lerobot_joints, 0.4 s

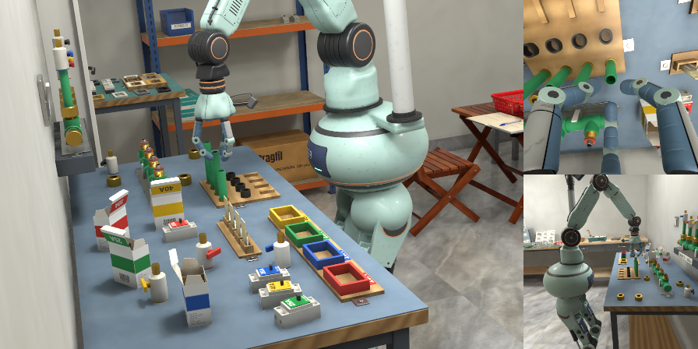R joints -26 26 112 -3 38 -23, 409 200 126, 0 0 -100, 63 78 0, 27, tips 0 -22 147, 19 11 146, -19 11 146. Torso joints 319. Base. Camera 714 1767 574, -24 -92 -30, -96 27 -8
{"j1.pos": -26.0, "j2.pos": 25.6, "j3.pos": 112.2, "j4.pos": -3.3, "j5.pos": 38.4, "j6.pos": -22.7, "grip.pos": 19, "thumb_x.pos": 0.0, "thumb_y.pos": -22.0, "thumb_z.pos": 146.8, "index_x.pos": 18.6, "index_y.pos": 11.1, "index_z.pos": 146.4, "middle_x.pos": -18.5, "middle_y.pos": 11.0, "middle_z.pos": 146.4, "t1.pos": 318.9, "forward.pos": 0.0, "left.pos": 0.0, "turn_left.pos": 0.0}

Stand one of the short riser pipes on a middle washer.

{"j1.pos": -26.1, "j2.pos": 29.2, "j3.pos": 112.8, "j4.pos": -3.6, "j5.pos": 34.2, "j6.pos": -22.1, "grip.pos": 20, "thumb_x.pos": 0.0, "thumb_y.pos": -21.9, "thumb_z.pos": 146.8, "index_x.pos": 18.4, "index_y.pos": 11.2, "index_z.pos": 146.4, "middle_x.pos": -18.7, "middle_y.pos": 10.7, "middle_z.pos": 146.4, "t1.pos": 318.9, "forward.pos": 0.0, "left.pos": 0.0, "turn_left.pos": 0.0}
